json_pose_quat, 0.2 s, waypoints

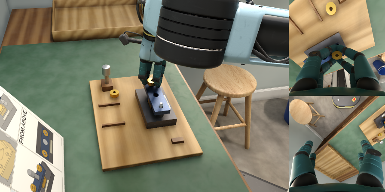R 499 -147 1115, 0 0 -100, 0 100 0, 112, tips 19 -66 131, 19 66 131, -19 66 131, -19 -66 131. L 440 172 884, 0 0 -100, 22 -98 0, 0, tips 19 7 130, 19 -6 130, -19 -6 130, -19 7 130. Camera 179 743 1334, 34 -70 -63, -88 -47 4
{"right": {"position": [0.499, -0.147, 1.115], "rotation": [0.001, 0.000, -1.000, 0.000], "gripper": 0.112, "thumb": [0.019, -0.066, 0.131], "index": [0.019, 0.066, 0.131], "middle": [-0.019, 0.066, 0.131], "ring": [-0.019, -0.066, 0.131]}, "left": {"position": [0.440, 0.172, 0.884], "rotation": [0.001, 0.994, 0.110, -0.002], "gripper": 0.000, "thumb": [0.019, 0.007, 0.130], "index": [0.019, -0.006, 0.130], "middle": [-0.019, -0.006, 0.130], "ring": [-0.019, 0.007, 0.130]}}

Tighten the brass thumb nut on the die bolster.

{"right": {"rotation": [0.001, -0.001, -1.000, 0.000]}, "left": {"position": [0.440, 0.172, 0.885], "rotation": [0.001, 0.995, -0.103, -0.003], "thumb": [0.019, 0.000, 0.128], "index": [0.019, 0.005, 0.126], "middle": [-0.019, 0.004, 0.126], "ring": [-0.019, -0.003, 0.125]}}
